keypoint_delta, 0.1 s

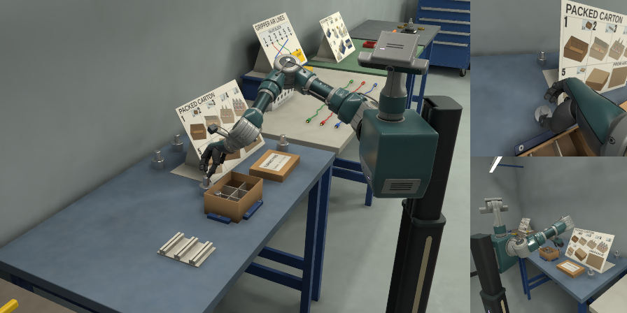R -94 785 1527, -39 91 -16, -37 0 93, 36, tips 15 21 124, 24 72 125, 7 72 125, -10 40 66, -22 39 59. Base. Camera 878, 0 43 90, 100 0 0

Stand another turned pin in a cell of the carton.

R500510501498499504502499496t500500500m500500500r500500499l500500500 B500500500
